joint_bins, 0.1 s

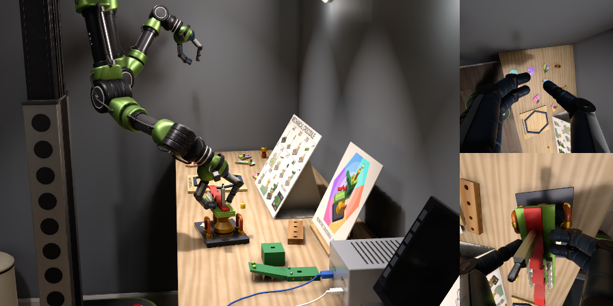R joints 52 8 73 53 -62 101, 456 -535 100, 22 4 -98, -96 -15 -22, 34, tips 0 -25 129, 12 26 129, -12 26 130. L joints 46 1 141 37 -92 133, 422 460 444, 33 23 -91, 93 -26 27, 20, tips 0 19 146, 12 -18 146, -12 -17 147. Torso joints 818. Base. Camera 320 -2230 650, 9 97 -23, 100 -10 -1

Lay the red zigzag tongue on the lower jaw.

128 127 132 127 126 131 76 128 128 128 128 128 128 128 128 128 128 128 128 128 128 128 40 128 128 128 128 128 128 128 128 128 128 128 128 128
